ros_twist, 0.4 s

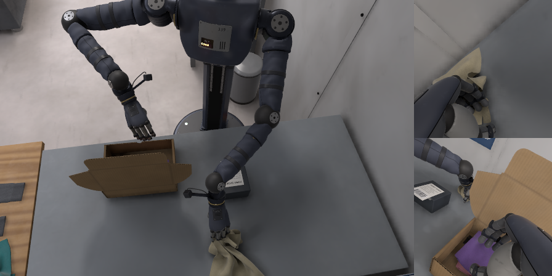R 451 -180 192, 2 30 -95, 85 50 18, 36, tips 15 22 124, 21 72 125, 4 72 125, -13 73 122, -28 75 109. L 727 131 16, 4 1 -100, -94 -33 -4, 28, tips 15 -25 124, 21 -69 125, 4 -68 125, -12 -69 121, -28 -71 109. Base. Camera 1000 132 1196, -49 -8 -87, -20 98 3

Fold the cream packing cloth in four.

right_twist: {linear: {x: 0.000, y: 0.000, z: 0.000}, angular: {x: 0.00, y: 0.00, z: 0.00}}
right_gripper: {position: 0.036}
right_thumb: {thumb_x: 0.000, thumb_y: 0.000, thumb_z: 0.000}
right_index: {index_x: 0.000, index_y: 0.000, index_z: 0.000}
right_middle: {middle_x: 0.000, middle_y: 0.000, middle_z: 0.000}
right_ring: {ring_x: 0.000, ring_y: 0.000, ring_z: 0.000}
right_little: {little_x: 0.000, little_y: 0.000, little_z: 0.000}
left_twist: {linear: {x: 0.010, y: 0.003, z: 0.000}, angular: {x: 0.00, y: 0.00, z: 0.00}}
left_gripper: {position: 0.016}
left_thumb: {thumb_x: 0.000, thumb_y: -0.017, thumb_z: 0.000}
left_index: {index_x: 0.000, index_y: 0.020, index_z: -0.001}
left_middle: {middle_x: 0.000, middle_y: 0.017, middle_z: -0.001}
left_ring: {ring_x: 0.000, ring_y: 0.019, ring_z: 0.000}
left_little: {little_x: -0.001, little_y: 0.023, little_z: 0.001}
cmd_vel: {linear: {x: 0.000, y: 0.000}, angular: {z: 0.000}}
